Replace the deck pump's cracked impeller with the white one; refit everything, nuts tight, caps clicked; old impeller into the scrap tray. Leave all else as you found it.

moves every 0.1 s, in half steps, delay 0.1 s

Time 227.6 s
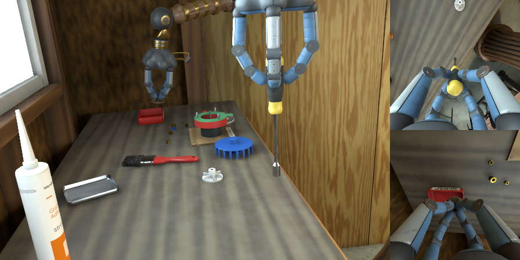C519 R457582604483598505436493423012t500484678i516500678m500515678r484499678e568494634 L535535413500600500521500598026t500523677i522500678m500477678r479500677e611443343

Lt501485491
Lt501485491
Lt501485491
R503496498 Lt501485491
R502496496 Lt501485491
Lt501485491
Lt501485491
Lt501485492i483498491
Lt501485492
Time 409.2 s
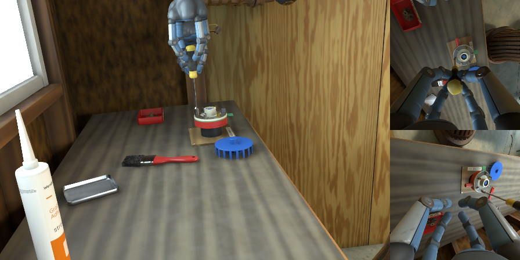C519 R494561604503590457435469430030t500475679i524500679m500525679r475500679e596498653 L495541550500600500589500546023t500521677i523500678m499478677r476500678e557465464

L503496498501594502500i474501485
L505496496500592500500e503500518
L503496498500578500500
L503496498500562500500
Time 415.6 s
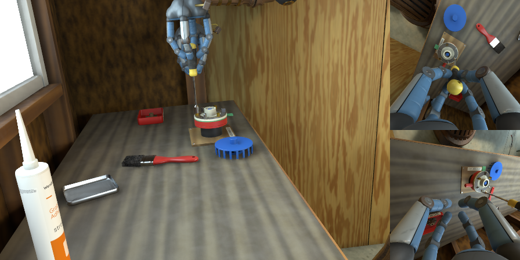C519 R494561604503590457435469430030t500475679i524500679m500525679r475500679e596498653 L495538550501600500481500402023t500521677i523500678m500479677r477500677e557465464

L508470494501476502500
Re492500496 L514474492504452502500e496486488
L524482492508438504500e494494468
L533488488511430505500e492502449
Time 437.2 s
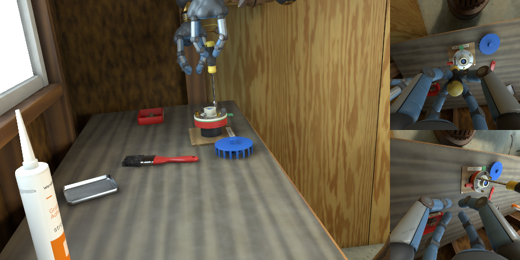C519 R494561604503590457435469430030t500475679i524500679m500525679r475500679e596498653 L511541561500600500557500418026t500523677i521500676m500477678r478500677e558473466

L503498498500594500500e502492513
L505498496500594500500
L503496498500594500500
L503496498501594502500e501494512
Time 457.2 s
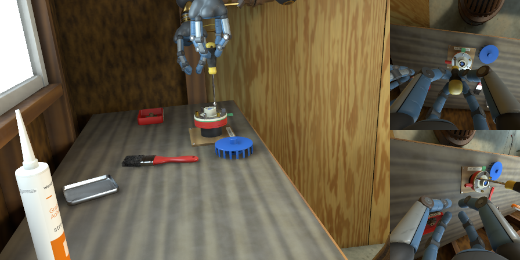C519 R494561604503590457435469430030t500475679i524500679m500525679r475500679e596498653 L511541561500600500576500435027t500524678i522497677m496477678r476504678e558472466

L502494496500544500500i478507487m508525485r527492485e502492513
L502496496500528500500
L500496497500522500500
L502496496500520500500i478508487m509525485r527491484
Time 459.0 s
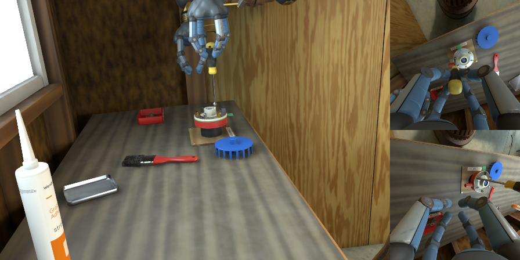C519 R494561604503590457435469430030t500475679i524500679m500525679r475500679e596498653 L511541561500600500547500412031t500526678i525496678m496475678r474504678e558471467

Lt500502500i502501500m501497500
Lt500502499r498499499
Lt500501500i502501500m501497500r498499500
Lt500501500i503502500m502497500r498498500
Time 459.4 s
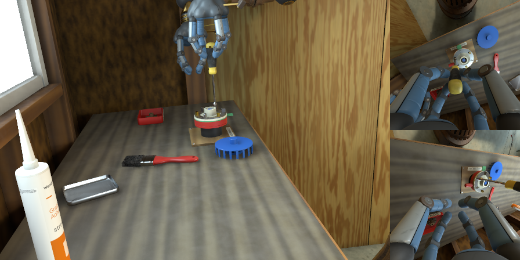C519 R494561604503590457435469430030t500475679i524500679m500525679r475500679e596498653 L511541561500600500546500411036t500529678i527497678m497473678r473503677e558472467

Lt500499501i499503501m503501501r500497502
Lt500497501i497502501m502503501r502498501
Lt500496501r503499501
Lt500495500i495501500m500505500r505499500
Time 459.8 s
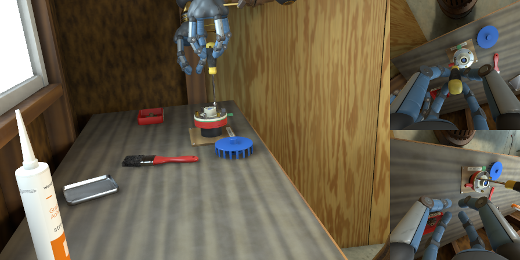C519 R494561604503590457435469430030t500475679i524500679m500525679r475500679e596498653 L511541561500600500546500411034t500527679i527500679m500473679r472501679e558472467

Lt500497498i495500498m500506498r505499498
Lt500491495i487500493m500514493r513500493
Lt500486492i479500488m500522487r520500488
Lt500485492i479500488m501522487r521500488
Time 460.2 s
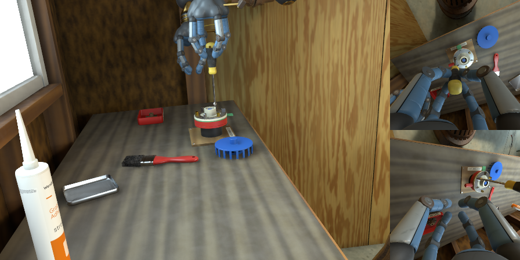C519 R494561604503590457435469430030t500475679i524500679m500525679r475500679e596498653 L511541561500600500546500411029t500525678i524500678m499476678r476500678e558472467

hold
Lr520499489
hold
hold
Rt500494500i506500500m500506500r494500500 L503496498500494500500
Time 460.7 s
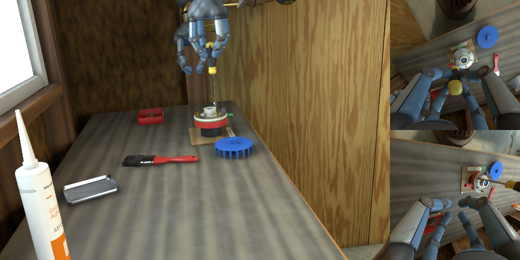C519 R494561604503590457435469430030t500475679i524500679m500525679r475500679e596498653 L511541561500600500546500411028t500524678i523499678m499476678r476501678e558472467

Rt500489500i512500500m500512500r489500500 L503494498500488500500
Rt500490500r489500500 L506490498
Rt500494500 L505484496501496502500
L503478498
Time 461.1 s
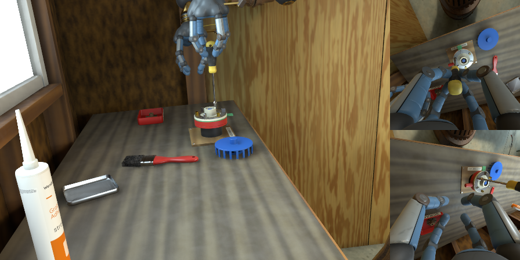C519 R494561604503590457435469430052t500464679i535500679m500536679r464500678e596498653 L511540561500600500552500414028t500524678i523499678m499476678r476501678e558471466

L503472498500504500500
L503464500500520500500
L500460503501540502500e501472519
L491470509510562503500e501484502
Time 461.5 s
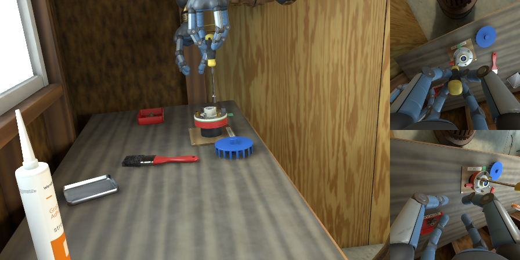C519 R494561603503590457435469430053t500464679i536500679m500536679r463500679e596498653 L511534561500600500542500409028t500524678i523499678m499477678r476501678e557469467

L481484511522576506500e496506481
L475500503530582510500e493526453
L474508494535582517500e491540437
L477518492537580523500i480501488e494550428
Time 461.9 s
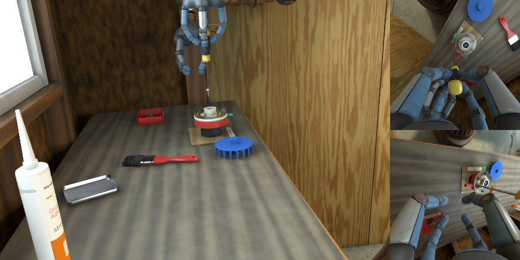C519 R494561604503590457435469430053t500464679i536500679m500536679r463500679e596498653 L505532564498598521478520405028t500524678i523499678m499477678r476501678e556471456

L482530489536576526500e500562428
R504496492496500501500 L485540489534570530500e506570434
R501492482487500499500 L485546489532562534500e510574443
R502490472482500499500 L486552491530560535500e518578450
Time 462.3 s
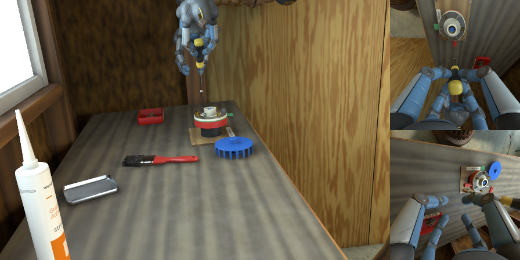C519 R494560601503588453435466432053t500464679i536500679m500536679r463500679e596499652 L500540563496589546428529437028t500524678i523500677m499477678r476501678e556485440

R500490466476500498500 L486558495527556537500e520576466
R498490464472500498500 L486560498524552539500e522572479
R500490463470500497500 L487558502521548539500e523566491
R500490463473500497500 L489550505516542535500e519554506
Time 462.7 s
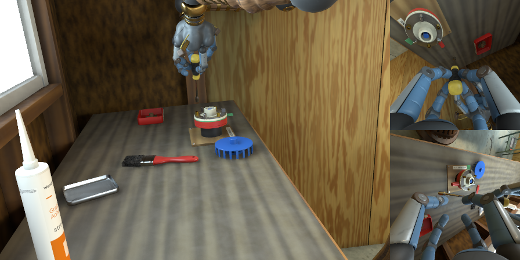C519 R494558593505578437434455439053t500464679i536500679m500536679r463500679e595505649 L497553564495578563403512477028t500524678i523500677m499477678r476501678e561500434

R500490466477500499500 L490536507512534531500e514536512
R502492479 L495518504506518518500i480502489m502521488
L502504499502504506500
R503496498
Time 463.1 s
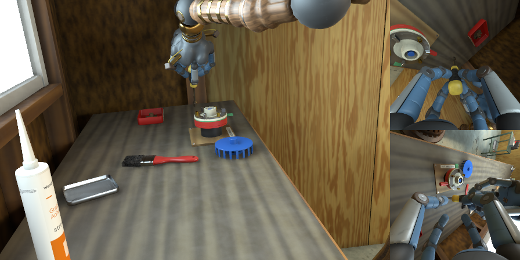C519 R493557589505571429434449444053t500464679i536500679m500536679r463500679e595509647 L495558566495574567400499493028t500524678i523500677m500477678r476501678e563504434

R503498498
hold
L503498498
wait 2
R504500495
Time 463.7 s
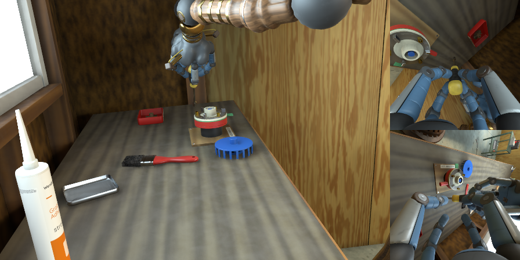C519 R493557589505571430434449444053t500464679i536500679m500536679r463500679e594509647 L495558566495574567400499493028t500524678i523500677m500477678r476501678e563505434

R504512482499502498500
R505526469498502497500
R503534460496502498500
R504538458
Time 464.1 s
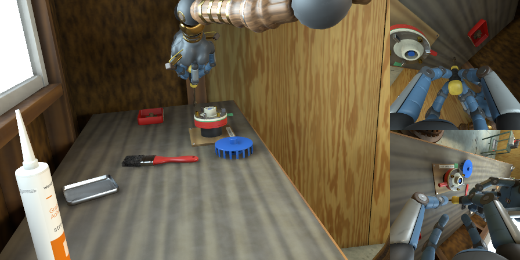C519 R493561584506570429433450446053t500464679i536500679m500536679r463500679e594513644 L495558566494574567400499493028t500524678i523500677m500477678r476501678e563505434

R506536461
R507530465e491512487
R506514478e490502493
hold
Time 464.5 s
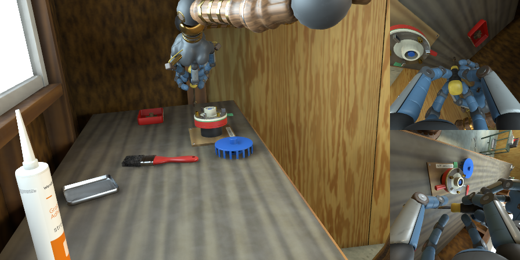C519 R494569576506569428433449446053t500464679i536500679m500536679r463500679e594516642 L495558566495574567400499493028t500524678i523500677m500477678r476501678e563504434

hold
Rt500503500i497500500m500497500r502500500
Rt500508500i492500500m500491500r508500500
R503498498t500512500i488500500m500487500r511500500
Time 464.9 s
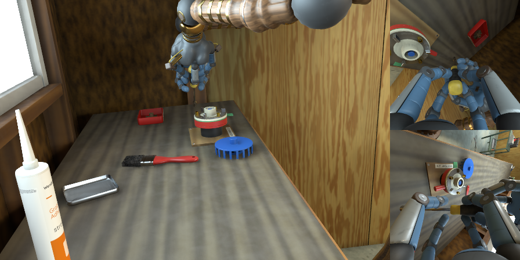C519 R494569576505569428433449446047t500467679i534500679m500534679r465500679e594516642 L495558566494574567400499493028t500524678i523500677m500477678r476501678e563504434

Rt500512500i500500499m500487500r512500500
Rt500511500i502501499m500500499r512500500
Rt500500499i493501498m501495497r501500499
Rt500504496i482501494m501487493r506500495
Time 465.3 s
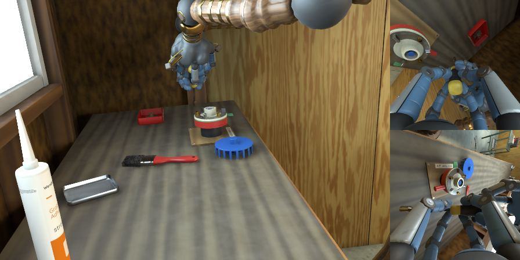C519 R494569576505569428433449446031t500478680i533500679m499529680r477500679e594516642 L495558566494574567400499493028t500524678i523500677m500477678r476501678e563504434

Rt500508493i476500490m501478489r512500491
Rt500509494i480501491r513500492
Rt500509495i483503492r512500493
Rt500509495i484504492m504483491r513500493
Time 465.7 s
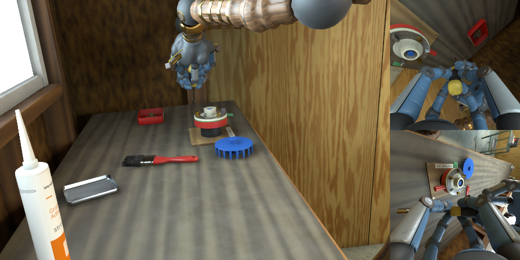C519 R494569576505569428433449446024t500479676i524497678m497523677r479500675e594517642 L495558566494573568400499493028t500524678i523500677m500477678r476501677e563505434

Ri483504491m504482490
Rt500509495i483505491r513499493
L503496498500500500500
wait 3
L503500498t500487493i483501491m501518490r516499491
Ri483506491m505483491r513498493 Lt500495498i493501497m501508497r507500497
Rt499505497i488506494m505488494r508498496 Lt500501500i501500500m500499500r499500500
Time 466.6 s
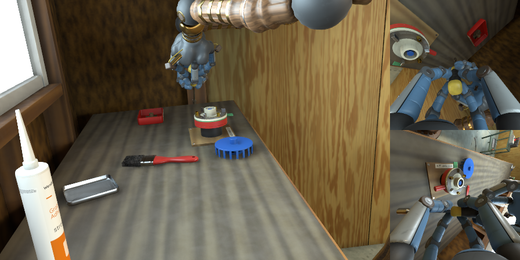C519 R494569576505569428433449446023t500479676i524497677m497522677r480500675e594517642 L495558566494573568400499493028t500524678i524500678m499476678r476501678e563505434

Rt499504498i490506495m505489495r506498497 Lt500501500
Rt499504498m506489495 Lt500501500i501500500m500498500r499500500
Rt499505498 Lt500502500i502500500m500498500r498500500
Rt499505498 Lt500504500i505500500m500495500r496500500
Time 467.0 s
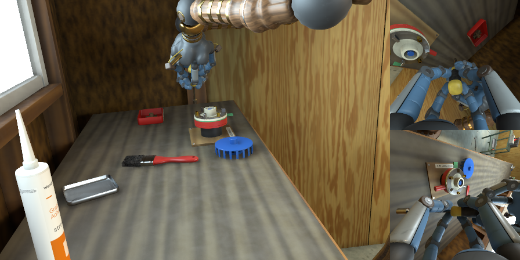C519 R494569576505569428433449446024t500479676i524497678m497522677r480500675e594517642 L495558566495573568400499493033t500527679i526500678m499474678r473501678e563505434

Rt499505498i488506494 Lt500511500i511500500m501489500r488499500
Rt499505497r507498496 Lr487499500
Rt499506497i487506493r508498496 Li507500501r492499501
Rt499506497m507488494 Li504500501r498500501
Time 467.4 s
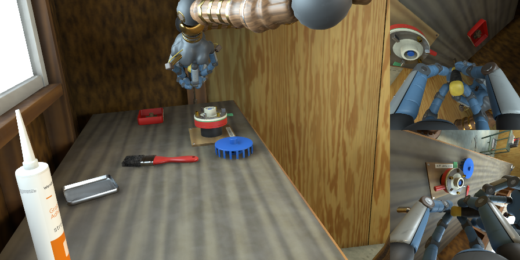C519 R494569576505569428433449446024t500479676i524498678m497523677r480499675e594516642 L495558566495573568400499493054t500537679i536500678m500464678r462500678e563505434

Rt499506497 Lm500498501
Rt499506497i486506493r509498496
Rt499506496m507487493r509498495
Rt499507496i485506492m507486493
Rt499507496r510498494 L505496496
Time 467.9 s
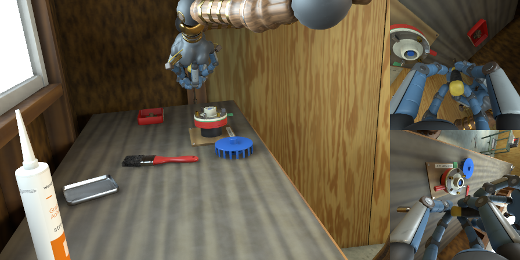C519 R494569576505569428433449446023t500479676i524498677m497522677r480499675e594517642 L495558566495573568400499493056t500538679i537500679m500462679r462500679e563505434

Rt499507497 L505482484
Rt499507497m508486493 L506464464
Rt499507497r509499495 L509446441
R504496495t499507496i484506492 L512438422500502500500e500480436
